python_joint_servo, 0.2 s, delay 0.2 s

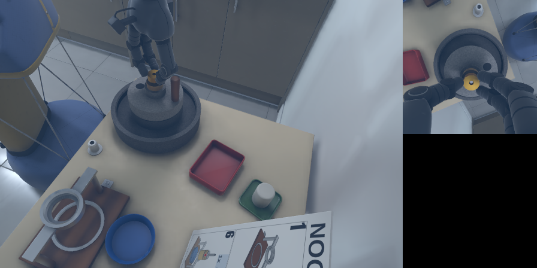R joints -18 139 24 120 -62 37 18, 610 -394 177, -1 -1 -100, -64 77 0, 23, tips 0 -23 176, 15 23 178, -15 23 178. Torso joints 455. Camera 678 -870 577, 7 60 -80, 100 -2 8
arm.servo_j([-0.312, 2.420, 0.413, 2.101, -1.080, 0.645, 0.318])
arm.gripper.move(0.023)
arm.move_thumb(0.000, -0.023, 0.176)
arm.move_index(0.015, 0.023, 0.178)
arm.move_middle(-0.015, 0.023, 0.178)
torso.move(0.455)

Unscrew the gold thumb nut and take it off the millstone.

arm.servo_j([-0.338, 2.369, 0.480, 2.103, -1.153, 0.625, 0.942])
arm.gripper.move(0.027)
arm.move_thumb(0.000, -0.025, 0.176)
arm.move_index(0.015, 0.024, 0.178)
arm.move_middle(-0.015, 0.025, 0.178)
